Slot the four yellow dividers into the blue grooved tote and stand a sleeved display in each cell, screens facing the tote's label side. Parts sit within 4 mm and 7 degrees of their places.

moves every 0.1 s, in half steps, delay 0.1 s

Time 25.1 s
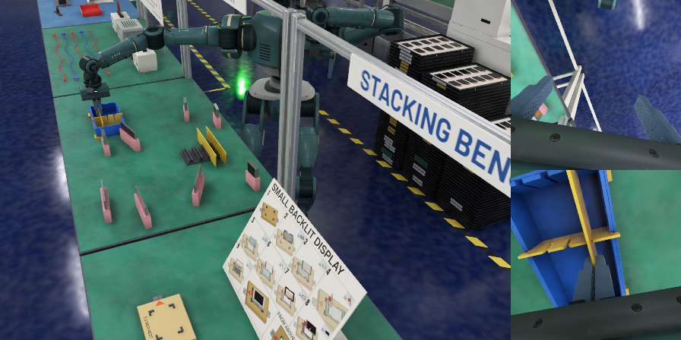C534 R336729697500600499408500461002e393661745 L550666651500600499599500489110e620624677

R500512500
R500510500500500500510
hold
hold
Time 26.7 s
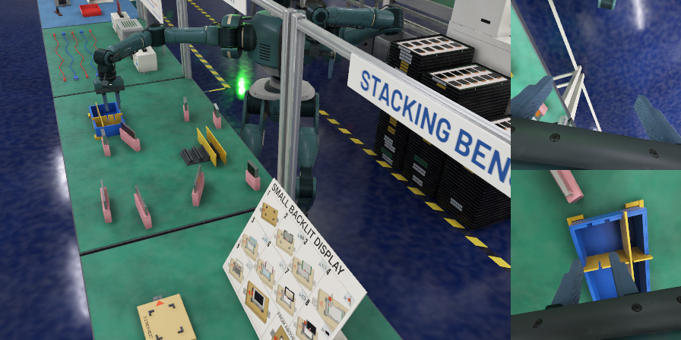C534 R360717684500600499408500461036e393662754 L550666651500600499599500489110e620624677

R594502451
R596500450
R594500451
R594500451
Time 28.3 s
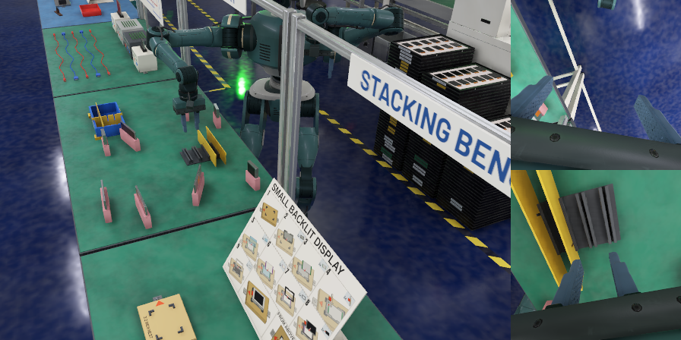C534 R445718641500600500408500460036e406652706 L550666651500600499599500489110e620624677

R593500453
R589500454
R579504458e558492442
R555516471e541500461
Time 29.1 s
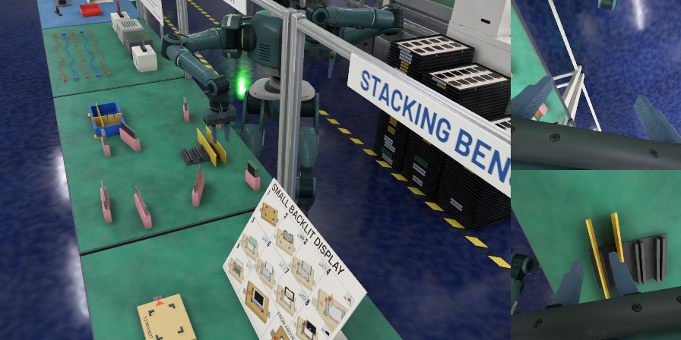C534 R469721629500600500408500460036e422652688 L550666651500600499599500489110e620624677

R493508518500500500493
R486514533
R482520542
R482524544500500500487
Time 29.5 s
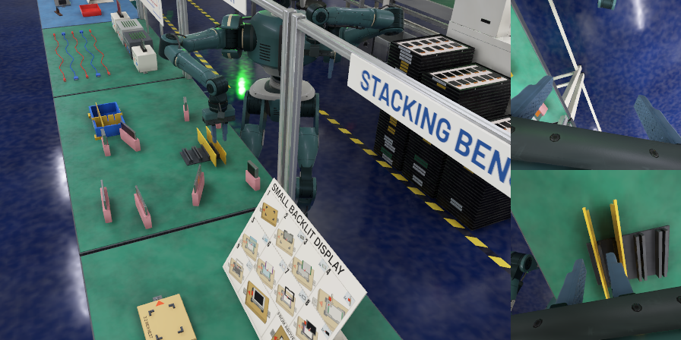C534 R466724636500600499408500460029e417653692 L550666651500600499599500489110e620624677

R485528538
R487528529
R492528522
R493524516
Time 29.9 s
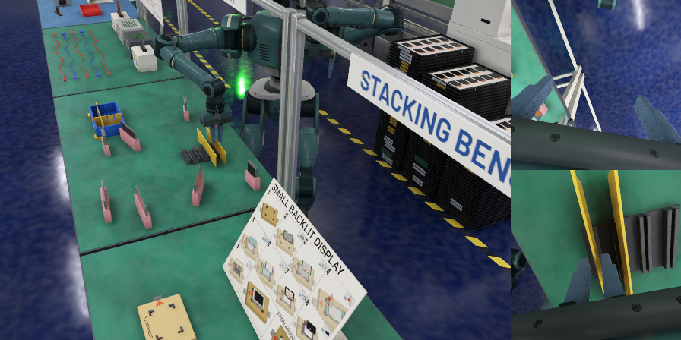C534 R463730642500600500408500460016e413656696 L550666651500600499599500489110e620624677

R496514509
hold
hold
R500500498500500500484
hold
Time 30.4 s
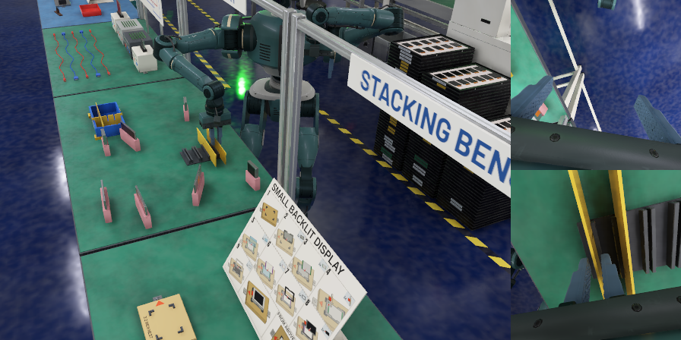C534 R463732644500600500408500460016e412656697 L550666651500600499599500489110e620624677

hold
hold
hold
hold
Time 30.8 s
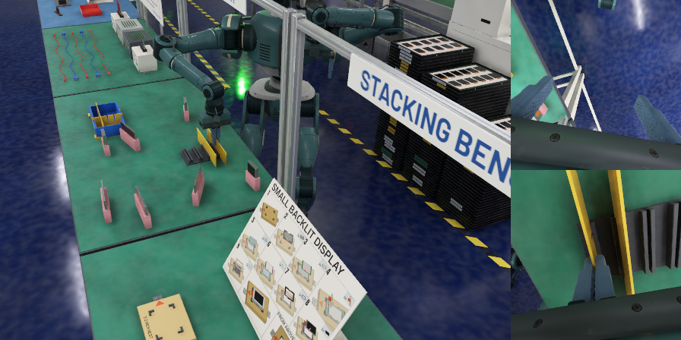C534 R463732643500600500408500460002e412656697 L550666651500600499599500489110e620624677

R500474500
R500446502
R493428505
R482422510e485464525
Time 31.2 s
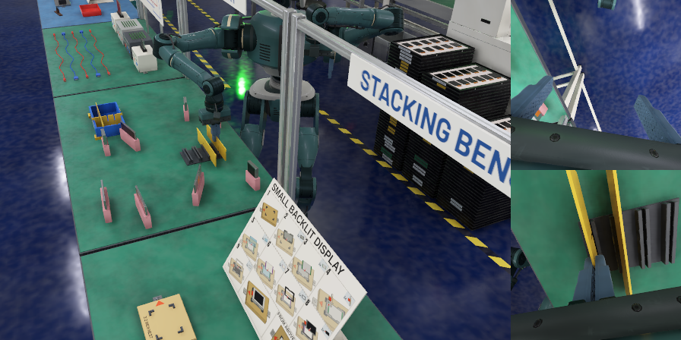C534 R463724644500600499408500460002e411653699 L550666651500600499599500489110e620624677

R455430521e472468544
R429446532
R412470540
R405486545
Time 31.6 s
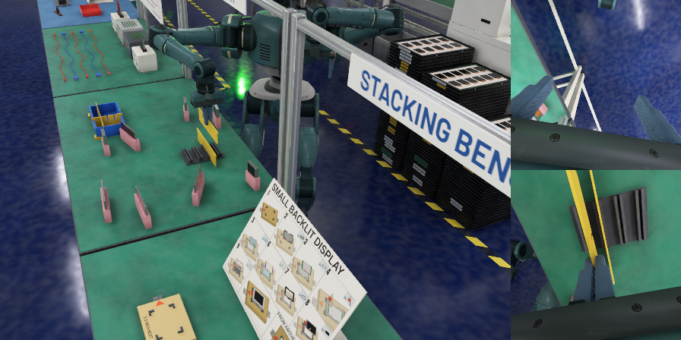C534 R451710649500600499408500460002e403649712 L550666651500600499599500489110e620624677

R403496546
R403500546
R403502548
R403500548
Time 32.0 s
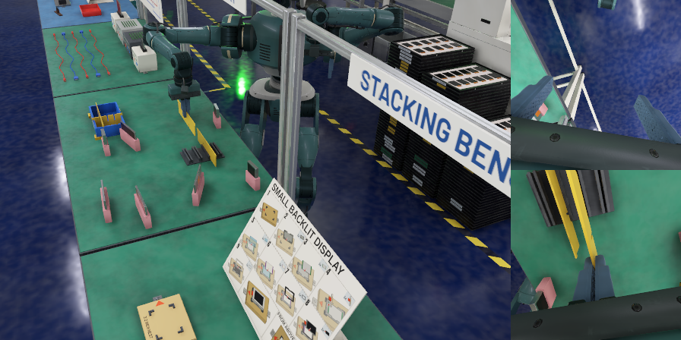C534 R429709659500600499408500460002e395654731 L550666651500600499599500489110e620624677

R403500546500500500500
R401500546
R403500546
R403500546
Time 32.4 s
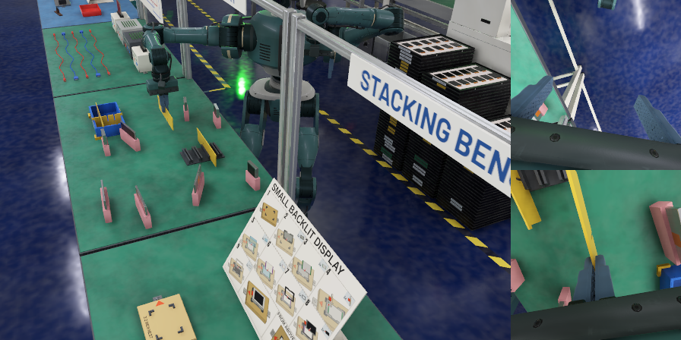C534 R407709669501600499408500460002e393659746 L550666651500600499599500489110e620624677

R401502546
R403502546
R403500546
R403500546
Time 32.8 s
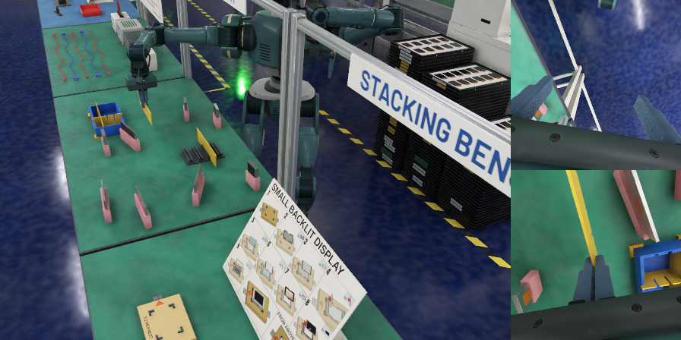C534 R385710679501600499408500460002e393662756 L550666651500600499599500489110e620624677

R401500546
R401500546
R403500546e502506502
R405502543500500500500e500502492
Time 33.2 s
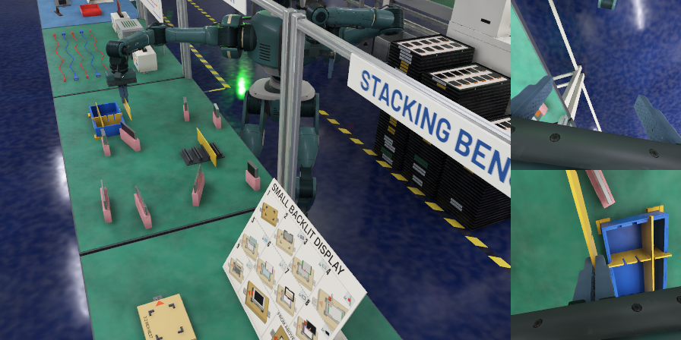C534 R363710690501600499408500460002e394663759 L550666651500600499599500489110e620624677

R410512540e499496484
R421522536e498494482
R449532522
R477536509
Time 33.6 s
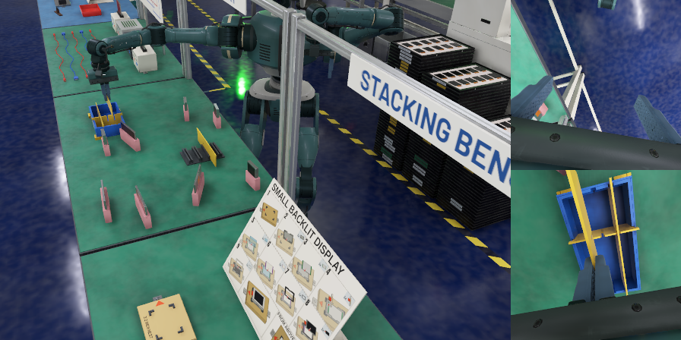C534 R344713698501600499408501460002e393662756 L550666651500600499599500489110e620624677

R492522502
R498508500
hold
hold
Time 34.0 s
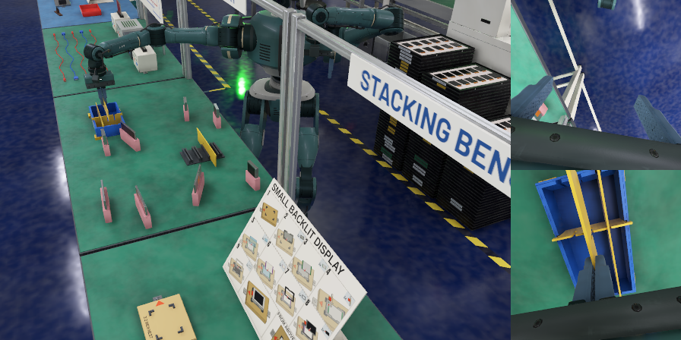C534 R342717699500600499408500460002e393662756 L550666651500600499599500489110e620624677

hold
R502502500
R502506500500502500500
R500510500
R500510500
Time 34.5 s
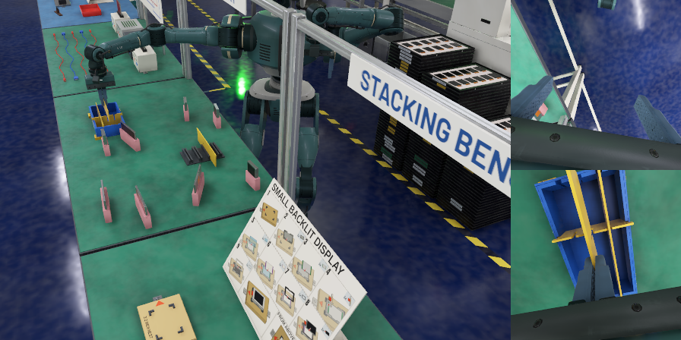C534 R342719699500600499408500461002e393662756 L550666651500600499599500489110e620624677

R500510500
R500510500
R500512500
R500512500
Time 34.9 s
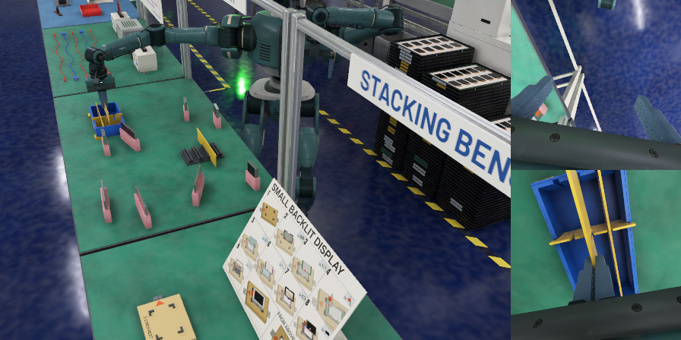C534 R342721699500600499408500461002e393662756 L550666651500600499599500489110e620624677

R500510500
R502510500
R502510500
R500512500
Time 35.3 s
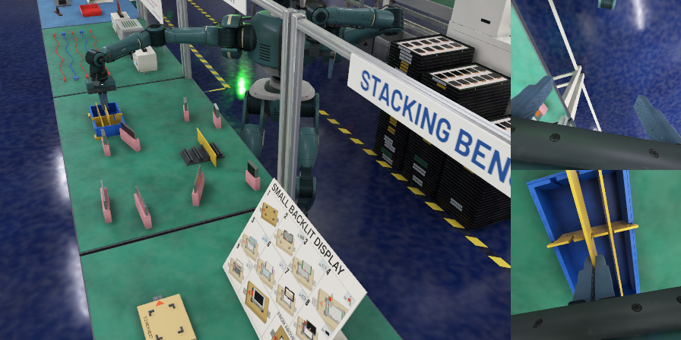C534 R342723699500600499408500461002e393663756 L550666651500600499599500489110e620624677

R500512500
R500510500
R500510500
R500510500
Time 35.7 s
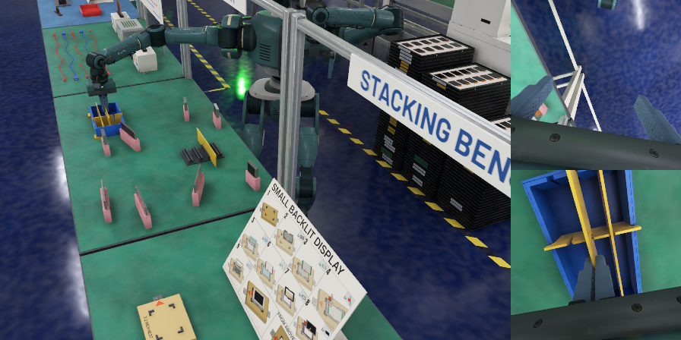C534 R342726699500600499408500461002e393663755 L550666651500600499599500489110e620624677

R500510500
R500512500
R500512500
R500510500
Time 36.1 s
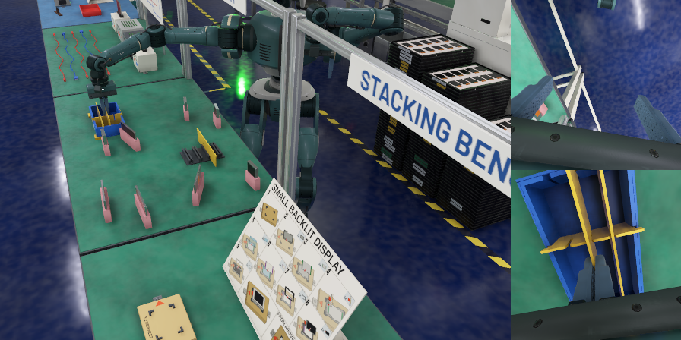C534 R342729699500600499408500461002e393663755 L550666651500600499599500489110e620624677

R500510500
R502512500
R502510500
R500510500
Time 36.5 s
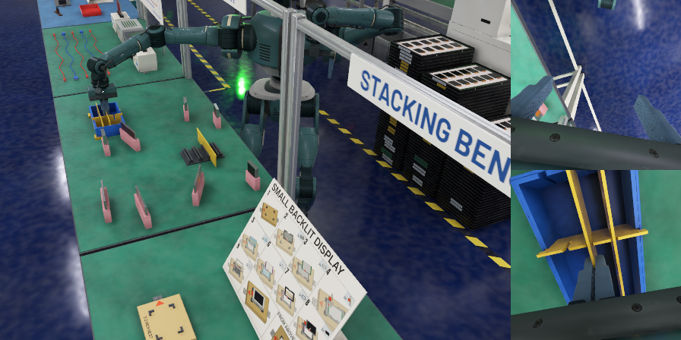C534 R342731699500600499408500461002e393663755 L550666651500600499599500489110e620624677

R500510500500500500510
hold
hold
R500500500
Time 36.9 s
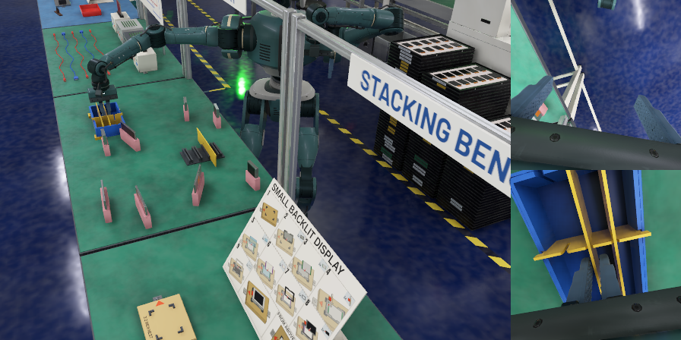C534 R342732699500600499408500461012e393663754 L550666651500600499599500489110e620624677

hold
hold
R500476500
R502454500
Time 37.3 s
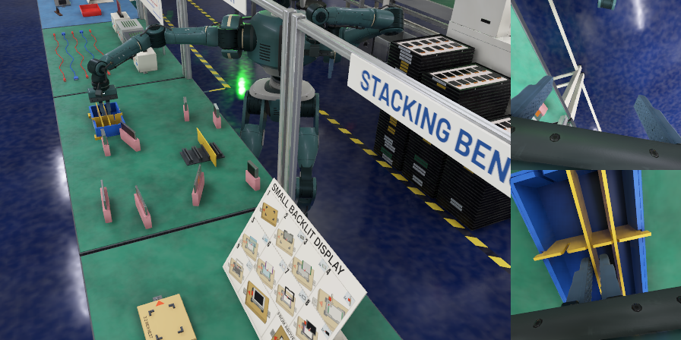C534 R342730699500600499408500461012e393663755 L550666651500600499599500489110e620624677

R511450494
R525460483502500500524
R552476465
R576492450
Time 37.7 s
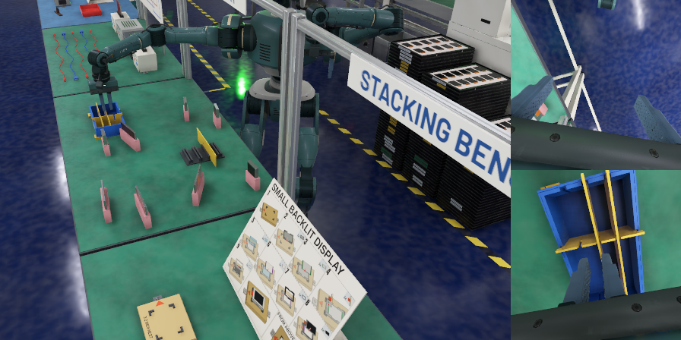C534 R349722695500600499408500460026e393662757 L550666651500600499599500489110e620624677

R587498446500500500500
R591500443
R591500443
R589500444
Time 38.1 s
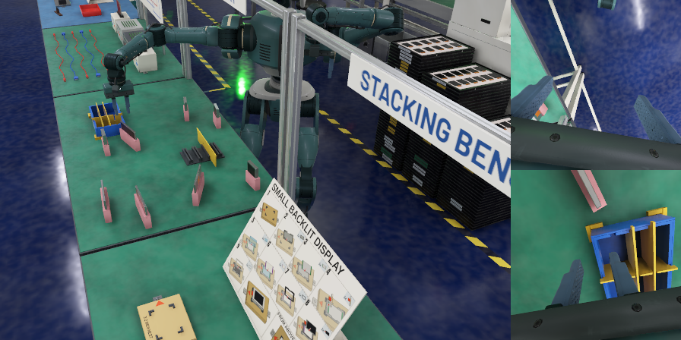C534 R369722683500600500408500460036e393662755 L550666651500600499599500489110e620624677

R591500443
R590500441
R588500442e499484453 Le500498500
R589500444e504478446
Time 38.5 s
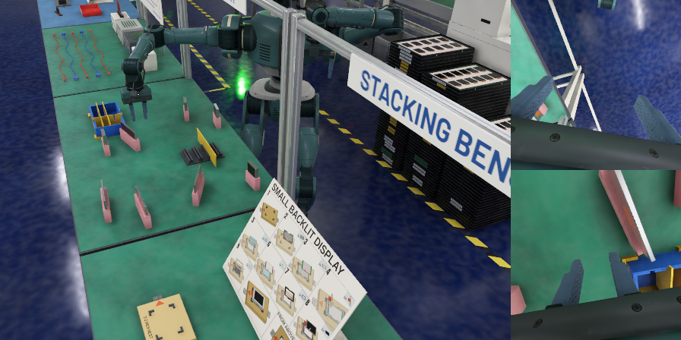C534 R389722670500600500408500461036e393660746 L550666651500600499599500489110e620624677

R588496442
R589500446500498500500
R589500444
R589500444
